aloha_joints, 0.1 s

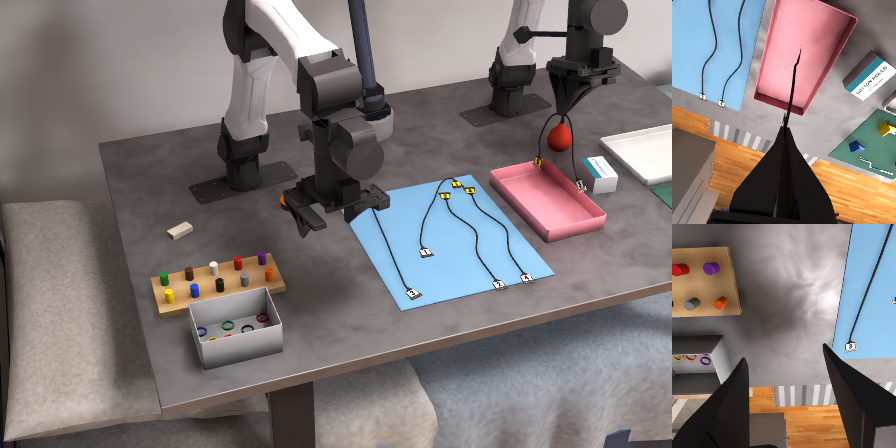R joints 1 21 79 76 90 -1, 400 -296 120, 7 0 -100, -3 100 0, 75. L joints 21 15 69 81 90 23, 382 157 193, 24 -9 -97, -2 99 -10, 3. Camera 1390 -771 919, -72 36 -59, 45 89 -1
[0.369, 0.268, 1.207, 1.405, 1.573, 0.400, 0.04, 0.013, 0.364, 1.376, 1.327, 1.571, -0.012, 1.00]

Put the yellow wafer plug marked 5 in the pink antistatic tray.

[0.367, 0.274, 1.213, 1.404, 1.571, 0.400, 0.03, 0.013, 0.364, 1.376, 1.327, 1.571, -0.012, 1.00]
